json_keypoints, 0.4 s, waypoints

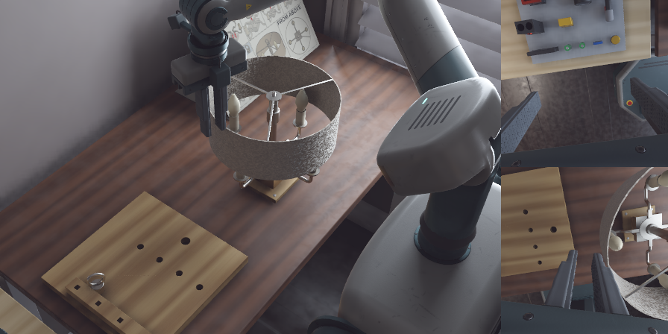R 559 -153 291, 0 -1 -100, -31 -95 1, 21. L 388 489 358, 0 0 -100, 0 -100 0, 128. Base. Camera -60 542 1127, 42 -56 -71, -79 -61 0
{"right": {"points": [559.8, -152.4, 411.2, 565.8, -133.7, 291.1, 553.0, -173.2, 291.4]}, "left": {"points": [387.8, 488.8, 478.2, 387.7, 414.6, 358.3, 387.5, 562.6, 358.1]}, "base": [0.0, 0.0, 0.000]}

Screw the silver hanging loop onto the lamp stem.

{"right": {"points": [584.0, -44.3, 372.7, 579.7, -24.5, 252.7, 588.4, -65.1, 252.8]}, "left": {"points": [387.6, 489.1, 478.1, 387.6, 414.9, 358.2, 387.4, 562.9, 358.0]}}
